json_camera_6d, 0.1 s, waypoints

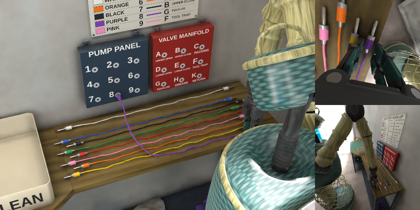R 390 96 1733, 5 76 65, 36 60 -72, 28. Base. Camera 2007, 1 -77 -64
{"arm": {"position": [0.390, 0.096, 1.733], "rotation": [0.933, -0.266, 0.243, 0.357, 0.599, -0.717], "gripper": 0.028}, "base": [0.000, 0.000, 0.000]}

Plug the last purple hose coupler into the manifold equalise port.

{"arm": {"position": [0.390, 0.101, 1.737], "rotation": [0.933, -0.266, 0.244, 0.358, 0.599, -0.716], "gripper": 0.028}, "base": [-0.001, 0.000, 0.000]}
